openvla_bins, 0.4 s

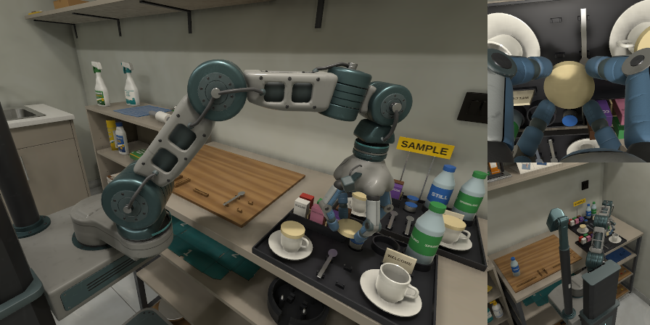R 236 134 546, -4 92 39, -6 -39 92, 55, tips 0 -37 157, 37 0 157, 0 38 157, -36 0 157. Base. Camera 1319, 3 -92 -39

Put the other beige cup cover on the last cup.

169 153 85 128 128 128 65 128 128 128 128 128 128 128 128 128 128 128 128 128 128 128
